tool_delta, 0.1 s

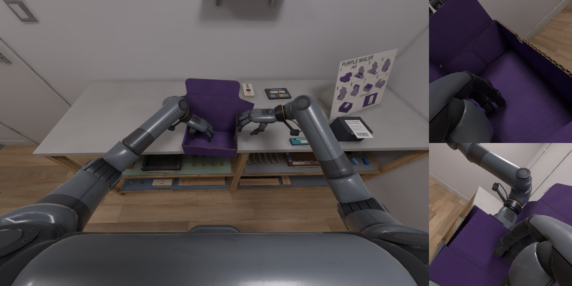R 142 484 409, -36 93 7, -91 -37 18, 43, tips 17 17 123, 26 76 125, 6 76 124, -15 77 121. L -67 588 445, 1 100 1, -100 1 9, 68, tips 17 -5 124, 27 -89 125, 6 -89 125, -16 -89 121. Base. Head 0 55. Camera 1407, 0 82 58, 100 0 0

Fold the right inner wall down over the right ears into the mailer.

R500520521502502494501t501500499i500500499m500500500r500500500 L500501506501501500485t500497500i500500500m500501500r500500500 B500500500
